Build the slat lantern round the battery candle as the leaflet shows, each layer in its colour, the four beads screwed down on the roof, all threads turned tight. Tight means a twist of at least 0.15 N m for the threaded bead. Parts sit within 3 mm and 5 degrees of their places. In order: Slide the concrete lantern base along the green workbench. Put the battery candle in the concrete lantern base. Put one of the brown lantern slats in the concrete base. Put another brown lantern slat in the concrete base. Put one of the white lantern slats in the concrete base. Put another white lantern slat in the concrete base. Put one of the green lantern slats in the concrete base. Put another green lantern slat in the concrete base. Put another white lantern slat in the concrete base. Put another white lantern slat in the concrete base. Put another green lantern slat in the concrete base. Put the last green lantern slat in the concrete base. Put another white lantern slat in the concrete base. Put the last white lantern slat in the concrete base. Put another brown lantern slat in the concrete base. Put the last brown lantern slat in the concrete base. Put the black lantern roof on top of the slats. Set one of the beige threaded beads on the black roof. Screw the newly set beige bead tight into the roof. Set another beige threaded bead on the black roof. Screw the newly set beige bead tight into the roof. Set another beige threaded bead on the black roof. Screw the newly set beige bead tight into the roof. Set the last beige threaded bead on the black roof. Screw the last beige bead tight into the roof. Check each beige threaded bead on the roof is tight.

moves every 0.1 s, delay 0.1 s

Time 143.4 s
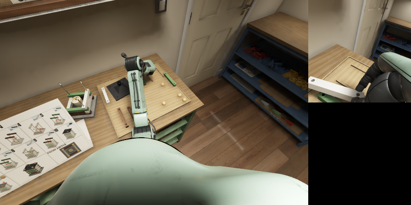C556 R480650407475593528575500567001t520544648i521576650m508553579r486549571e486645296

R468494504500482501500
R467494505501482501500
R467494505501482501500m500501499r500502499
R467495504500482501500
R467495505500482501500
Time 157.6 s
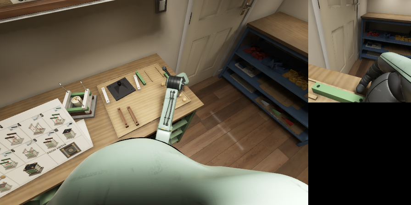C556 R533664399474585546587500550012t519534649i520578650m508553590r487548579e505655278

hold
hold
Rt500504500i500497500
Rt500506500i500496500
Rt500506500i500496500
Rt500506500i500495500
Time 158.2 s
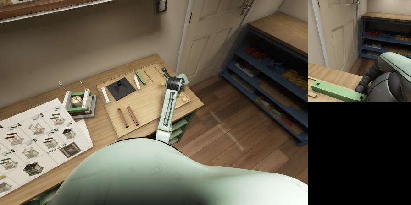C556 R533665399474585546587500550006t519539649i521575650m508553590r487548579e505655278

Rt500501500i500499500
Rt501507498i501494498m500500499r500500499
Rt501513496i502488496m500499496r500500496
Rt502517494i503484494
Rm500500496r500500496
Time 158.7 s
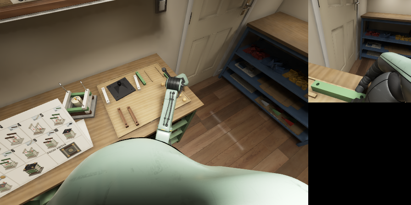C556 R533665399474585546587500550002t519541649i521573650m508552587r487548577e505655278

Rt502516495i503484495m500500496r500500497
Ri502484495m500500496r500500497
Rm500500496r500501497
hold
R500498500m500500496r500501497
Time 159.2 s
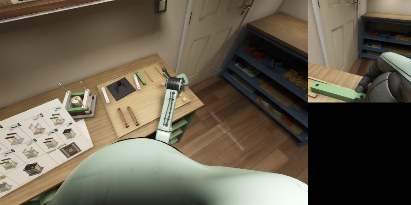C556 R533665399474585546587500550002t519542649i521573650m508553581r486549571e505655278

R500494500e500494501
R500487500m500501497r500501497e500486501
R500481500e500481501
R500476499e500479502
R500475499m500501499r500502499e500479502
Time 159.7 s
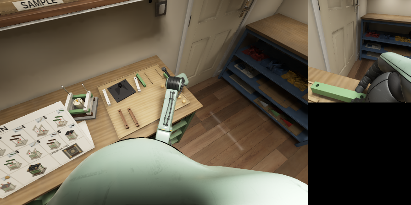C556 R533664399474585546587500550003t519542649i521573650m508553577r486550568e505656279

R500478500e500479502
R500480500e500480501
R500481500e500480501
R500481500e500480500
R500480500e500480501
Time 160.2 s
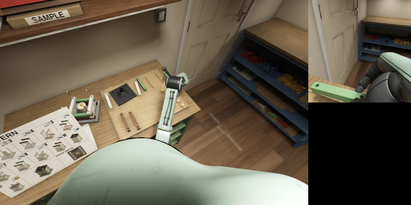C556 R533663399474585546587500550003t519542649i521573650m509554576r486552567e505656279

R500480500e500480501
R500480500e500480500
R500481500e499480500
R500481499e499480500
R500482499e499480499
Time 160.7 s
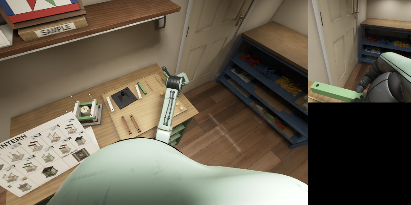C556 R533663398474585546587500550003t519542649i521573650m509554576r486552567e505655279

R500486500e499480498
R500493500e499488499
hold
hold
hold
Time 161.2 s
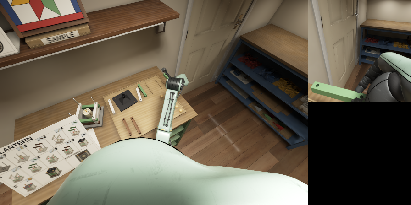C556 R533665398474585546587500550003t519542649i521573650m509554576r486552567e505655278

hold
hold
R484497493500496500500
R467495486500492500500
R457495481500490500500
R453495479500488500500
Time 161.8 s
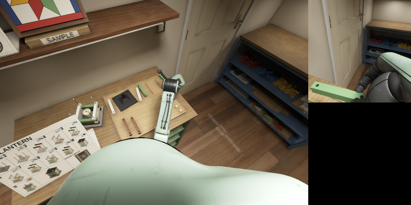C556 R521663393470585543582500558003t519542649i521573650m509554576r486552567e502657273

R452495479500488501500
R452495480500488501500
R452495480500487501500
R452495479500487501500
R452495479500487501500
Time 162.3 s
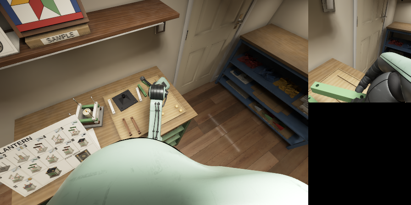C556 R497660382461585537568499573003t519542649i521573650m509554576r486552567e497660265

R452494479500487501500
R451495479500487501500
R451495480500487501500
R452495480499487501500
R452494480499487501500
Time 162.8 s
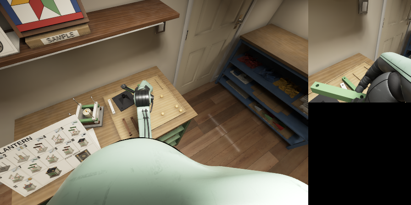C556 R470657370454584527549499587003t519542649i521573650m509554576r486552567e494661257

R451494479500487501500
R451495479500488502500
R451495479499488502500
R451495480499487501500
R451495480500487501500
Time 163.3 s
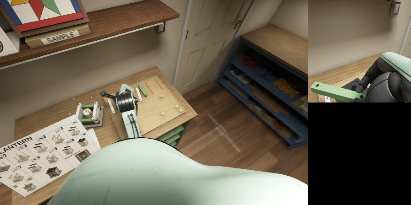C556 R443654358448584515528500596003t519542649i521573650m509554576r486552567e490662255

R452495480500487501500
R452494480500487501500
R451494480500487501500
R451495479499488501500
R453496480499488501500
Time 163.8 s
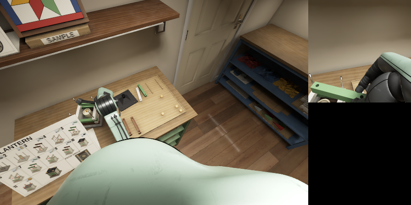C556 R413651345445584501502500600003t519542649i521573650m509554576r486552567e483661258

R463503485500490501500
R475510490500493501500
R487508495
hold
R500500500
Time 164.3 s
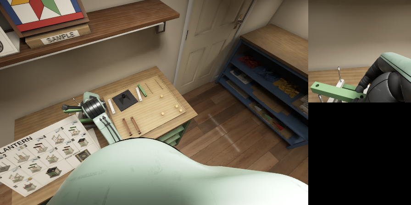C556 R401654340445583495492500600003t519542649i521573650m509554576r486552567e481660258

R500500500500500501500
hold
hold
R501501499499500499500
R500502498499500498500
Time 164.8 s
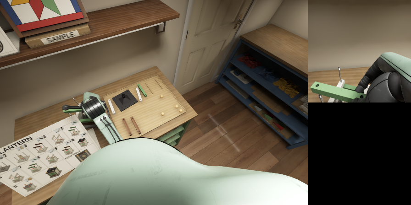C556 R401654339445583495492501600003t519542649i521573650m509554576r486552567e481660258

R499501498500500497500
R499501499500499497500
hold
R500502500
R500504500t503516495
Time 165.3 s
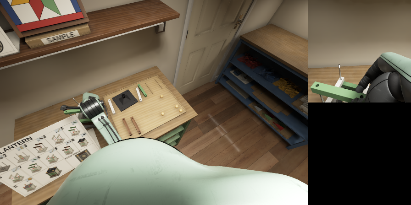C556 R401655339448585494491501600003t519542649i521573650m509554576r486552567e480660259

R500505500
R501507500500500501500
R501509500500501503500
R501506500
hold
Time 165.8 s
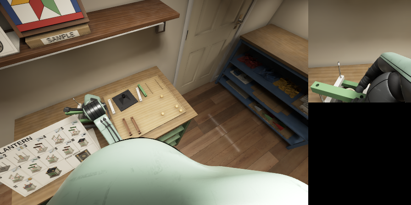C556 R401659339446584494491501600003t520542649i521573650m509554576r486552567e482661257

hold
R500500500
hold
R500500499500499501500
R500502499500499502500
R501506500
R501510500500500501500
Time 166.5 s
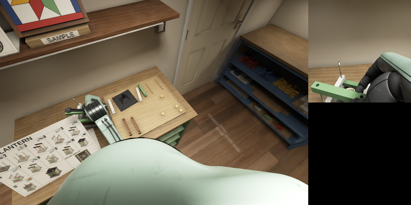C556 R401659339445583494491501600003t520542649i521573650m509554576r486552567e483661256

R500508500
hold
hold
hold
R500512500500500499500
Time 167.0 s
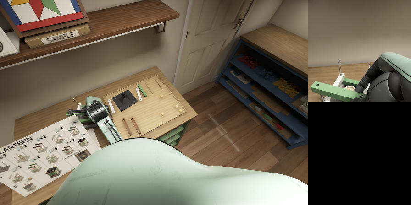C556 R401662339444583494491501600003t520542649i521573650m509554576r486552567e485661254

R499525500
R499529500501500499500
R500527500
R500519500
R500512499500500499500
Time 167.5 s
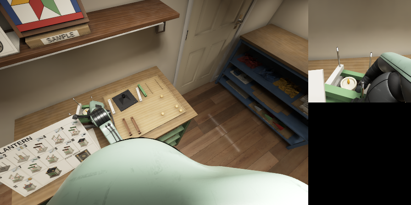C556 R401675339445584494490500600003t520542649i521573650m509554576r486552567e488662250

R500506500
hold
R500500500
hold
Rt502512496i502488496
Rt501504499i501496499
Rt500499500i500501500
hold
Rt500499500
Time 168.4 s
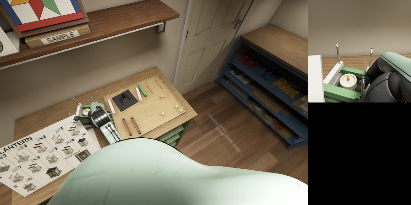C556 R401677339446584494490500600006t519539649i521575650m509554576r486552567e488662249

Ri500501500
Rt500497500i499503500
Rt500496500i499504500
Rt500496500m500499502r500499502
Rt500497500i500501500m500501505r500498506
R500498500i500499500m500500506r500499506
R503485500i500499500m500496507r500499506
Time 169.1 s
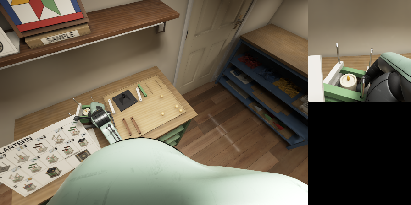C556 R401677339446584494490500600013t519535649i520579650m509554579r487550571e488662249

R505471501m499498507r500499506
R506461501m499500506r500498505
R507457502500501500500r500499504
R514463509500505499500m500501502
R523477517500509499500
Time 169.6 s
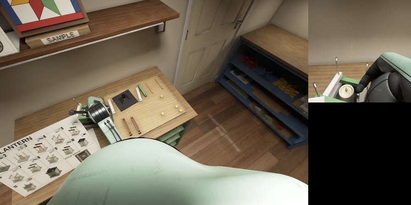C556 R403661339446584495491500600012t519534649i520578650m508552588r487549579e485661254

R532495523499512498500m500500501
R537509528499515498500
R539515530500516498500
R539517530500516497500
R538517529500517497500
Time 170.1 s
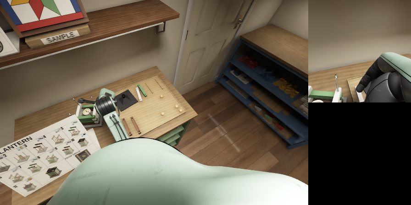C556 R421659353448585507515501599012t519534649i520578650m508552589r487549580e485661257

R538517529500517498500
R539517530500517498500
R539517530499517497500
R538517530499517497500
R538516531500517497500
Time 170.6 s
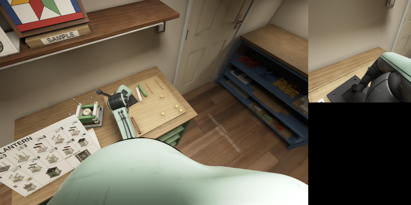C556 R445669372457588522548501588012t519534649i520578650m508552589r487549580e487660261

R538517530500517498500
R538517530499517498500
R538516531499517497500
R538516531499517497500
R538517530499517498500
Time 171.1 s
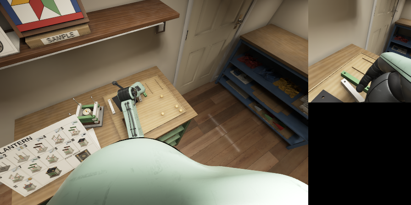C556 R467678389469590532573501568012t519534649i520578650m508552589r487549580e487658271

R536519528499516498500
R526524521500512498500
R514526512500507499500
R506517505
R501505501501501499500
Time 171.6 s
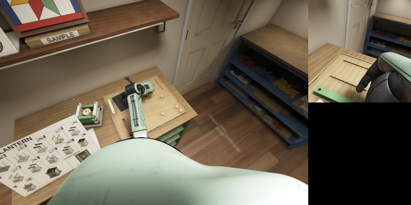C556 R481690401478591535586501551012t519534649i520578650m508552589r487549580e487655278

hold
hold
R500510500
R500520500
R499522499500501500500
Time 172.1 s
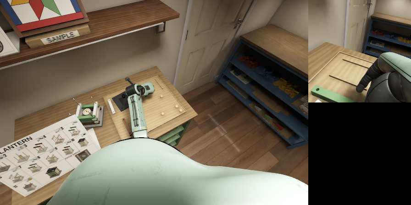C556 R481694401479591536586500551012t519534649i520578650m508552589r487549580e487655278

R499519499
R500512499
hold
R500500500
hold
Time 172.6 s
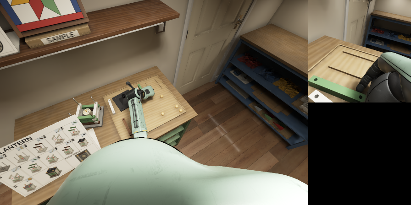C556 R481700401479591537586500550012t519534649i520578650m508552589r487549580e487656277

Rt500502500i500498500
Rt500505500i500495500
Rt500505500
Rt500505500i501495500
Rt500505500i501495500
Rt501503499i501496499
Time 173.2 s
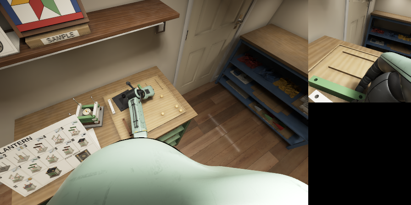C556 R481700401479591537586500550005t519539649i521573651m508553589r487549580e487655277

Rt501509497i501491497m500500497r500500497
Rt501515495i502485495m500500496r500500496
R500498500t501516494i502485494
R498484499500499500500t502517495i503484495m500500496r500500497
R494469497500497500500m500500496r500500497
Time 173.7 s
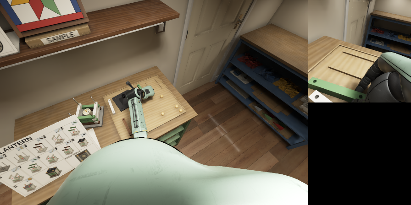C556 R481697401479591537586500551003t519541648i521572650m508553585r487549575e487655277

R484464493500493500500m500500496r500500497
R473466489500489500500i502483494m500500496r500501497
R464472486500486500500
R458477484500484501500m500500497r500501497
R455480483500482501500m500500497r500501497
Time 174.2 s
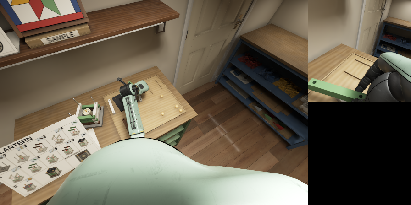C556 R465680394471590532573500568003t519541648i521572650m508553579r487550571e485657274

R455480483500482501500
R456480483500482501500m500501498r500501498
R456480483500482501500
R455480483500482501500
R455480483500482501500
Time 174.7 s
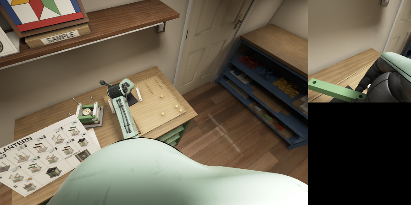C556 R442670385463590522550500587003t519541648i521572650m508554576r486551568e482657272

R455481483500482501500
R455480483500482501500
R455480483499482501500
R455480483499482501500
R455479483500482502500
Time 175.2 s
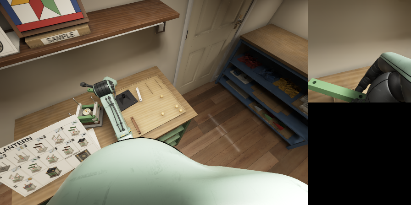C556 R414658373457590506515500599003t519541648i521572650m508554576r486551568e475654276

R456481484500482502500
R464491487500486501500
R475502491499490501500
R487504496499494501500
hold
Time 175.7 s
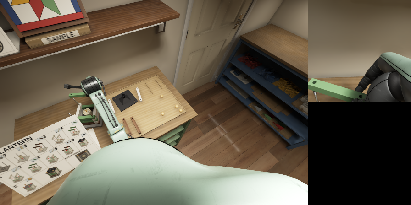C556 R398654367455589496492500600003t519541648i521572650m508554576r486551568e470652279

hold
hold
R500502498501501500500
R500503497501502499500
R500503498500502498500
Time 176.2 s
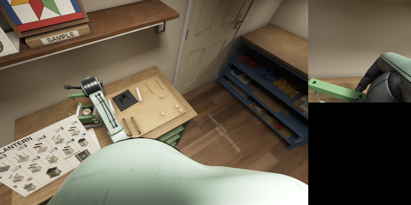C556 R398655366455589497492500600003t519541648i521572650m508554576r486551568e470652278

R500503500500501498500t504516495
R499505500
R500507500
R501508500500500501500
R501508500500500502500
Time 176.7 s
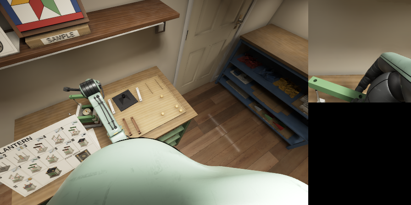C556 R398658366457590497494500600003t520541649i521572650m508554576r486551568e470653277

R501506500
hold
hold
hold
R500500500500497498500
R500500500501494497500
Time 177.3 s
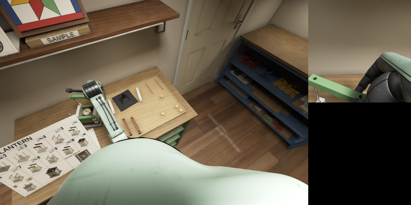C556 R398660366455589497494500600003t520541649i521572650m508554576r486551568e471653276

R499500500501494496500
R499500500501496496500
R499499500501500497500
R499500500500504498500
R499500500500504499500
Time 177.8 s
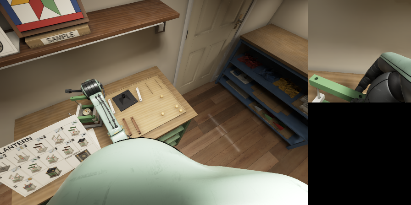C556 R398660366462592496487499599003t521541649i521572650m508554576r486551568e469652278

R500501500
hold
hold
hold
R501500500500500503500
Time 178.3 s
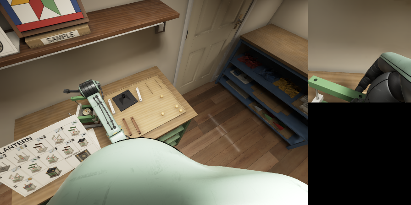C556 R398660366462593497490499599003t520541649i521572650m508554576r486551568e469652277

R502501500500500506500
R502504500500500505500
R501507500t502516495
R500506500
hold
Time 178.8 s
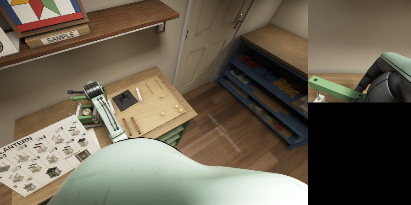C556 R398662366457590497490499599003t520541649i521572650m508554576r486551568e472654276

hold
hold
R500512500
R500525500
R499529500500499500500
R499527500
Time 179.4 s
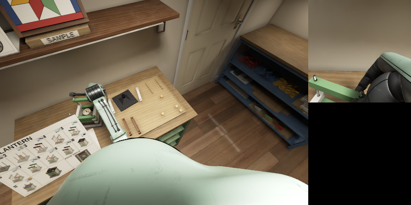C556 R398668366457590497490499599003t520541649i521572650m508554576r486551568e473655274

R500520500
R500513500
R500506500
hold
hold
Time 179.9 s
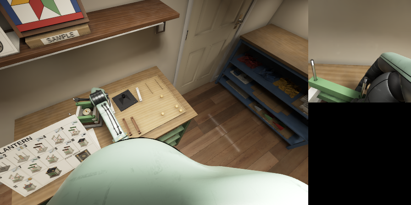C556 R398678366457590496489499599003t520541649i521572650m508554576r486551568e475656271

Rt500508498i501492498
Rt501500500i500499500
Rt500499500i500501500
hold
Rt500500499i500501500
Rt500499500
Rt500495500i499505500m500500501r500500501
Ri499505499m500501504r500498506
